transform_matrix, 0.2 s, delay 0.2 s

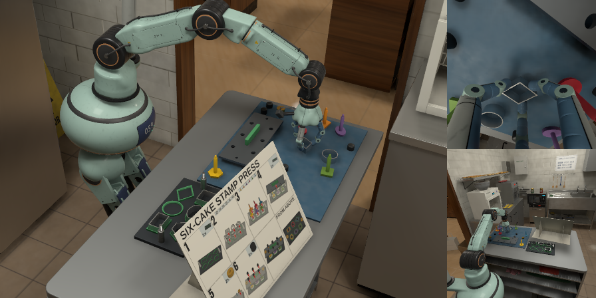R 650 -19 31, 1 0 -100, 15 99 0, 35, tips 0 -28 146, 19 11 145, -23 15 146. Base. Camera 859 -1611 1211, -23 76 -61, 95 30 2
matrix: -0.988 0.153 0.009 0.650 0.153 0.988 -0.004 -0.019 -0.010 -0.003 -1.000 0.031; gripper: 0.035; thumb: 0.000 -0.028 0.146; index: 0.019 0.011 0.145; middle: -0.023 0.015 0.146
base: 0.000 0.000 0.000

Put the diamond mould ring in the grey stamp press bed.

matrix: -0.988 0.153 0.009 0.649 0.153 0.988 -0.004 -0.019 -0.010 -0.003 -1.000 0.040; gripper: 0.021; thumb: 0.000 -0.022 0.144; index: 0.018 0.011 0.145; middle: -0.019 0.007 0.143
